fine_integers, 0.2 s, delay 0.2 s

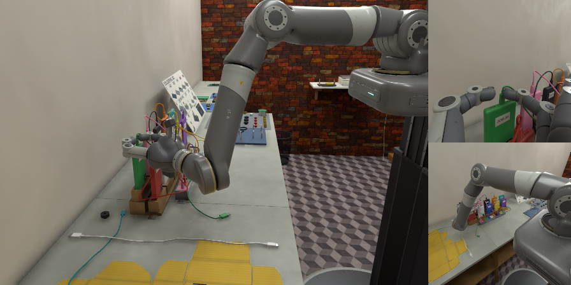R 803 50 1024, 78 -62 13, -62 -79 -2, 13, tips 0 -20 158, 30 125 157, 0 17 159, -30 125 157. Base. Camera 583 951 1338, 0 -94 -34, -100 1 -1
80309,5015,102394,17022,-6130,19492,1310,0,-1988,15791,3034,12489,15686,0,1651,15937,-3034,12508,15651,0,0,0

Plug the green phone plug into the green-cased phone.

78521,6105,102487,17101,-6191,19425,1642,0,-1923,15800,3034,12489,15690,0,2067,16136,-3034,12498,15661,-3,0,0
